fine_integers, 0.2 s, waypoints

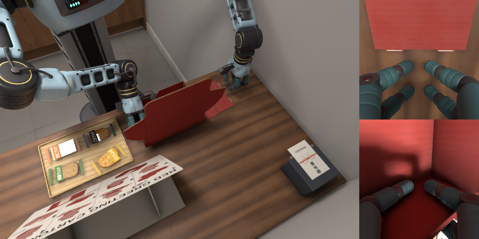R 460 -100 33, 58 -27 -77, 75 -18 64, 12, tips 18 -14 131, 19 14 131, -19 14 131, -19 -15 131. L 535 312 45, 0 0 -100, -97 24 0, 12, tips 18 14 131, 19 -14 131, -19 -14 131, -19 14 131. Base. Camera 822 -257 774, -36 35 -87, 66 75 3
45958,-9984,3276,19924,14958,4263,1246,1820,-1437,13142,1857,1429,13079,-1857,1386,13088,-1857,-1455,13085,53495,31203,4538,19422,-24686,60,1169,1840,1365,13129,1857,-1424,13127,-1857,-1366,13060,-1857,1403,13085,0,0,0

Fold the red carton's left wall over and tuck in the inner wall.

46174,-10126,2580,19639,14656,4459,1254,1822,-1434,13144,1857,1440,13075,-1857,1429,13089,-1857,-1394,13074,53517,31204,2650,19406,-24685,43,1173,1841,1359,13132,1857,-1487,13096,-1857,-1377,13056,-1857,1342,13116,2,-2,0
